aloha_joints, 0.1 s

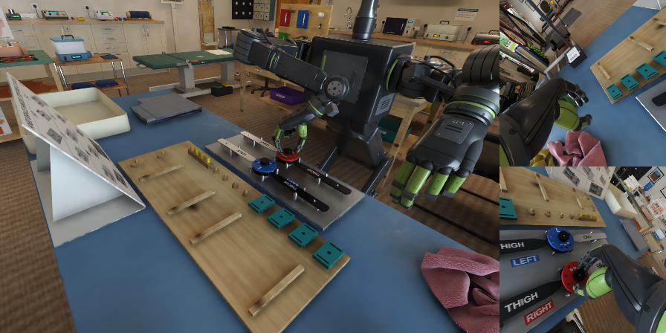R joints 99 -4 -101 109 -97 111 -21, 349 27 62, -1 -1 -100, 66 -76 0, 32, tips 15 23 125, 23 70 125, 6 70 125, -10 40 66, -21 39 59. L joints 85 78 -66 107 76 -77 29, 481 392 182, 0 1 -100, -100 0 0, 25, tips 15 -27 124, 24 -67 125, 6 -67 125, -10 -40 66, -21 -39 60. Torso joints 324. Base. Camera 906 456 440, -57 -62 -55, -76 65 4
[1.491, 1.354, -1.153, 1.873, 1.332, -1.338, 0.511, 0.26, 0.015, -0.027, 0.124, 0.024, -0.067, 0.125, 0.006, -0.067, 0.125, -0.010, -0.040, 0.066, -0.021, -0.039, 0.060, 1.733, -0.066, -1.770, 1.894, -1.699, 1.931, -0.367, 0.33, 0.015, 0.023, 0.125, 0.023, 0.070, 0.125, 0.006, 0.070, 0.125, -0.010, 0.040, 0.066, -0.021, 0.039, 0.059, 0.324, 0.000, 0.000, 0.000]

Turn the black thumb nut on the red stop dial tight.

[1.491, 1.355, -1.153, 1.873, 1.333, -1.340, 0.510, 0.26, 0.015, -0.027, 0.124, 0.024, -0.067, 0.125, 0.006, -0.067, 0.125, -0.010, -0.040, 0.066, -0.021, -0.039, 0.059, 1.821, 0.023, -1.831, 2.094, -1.894, 1.726, -0.705, 0.33, 0.015, 0.024, 0.125, 0.023, 0.071, 0.125, 0.006, 0.070, 0.125, -0.010, 0.040, 0.065, -0.021, 0.039, 0.059, 0.323, 0.000, 0.000, 0.000]
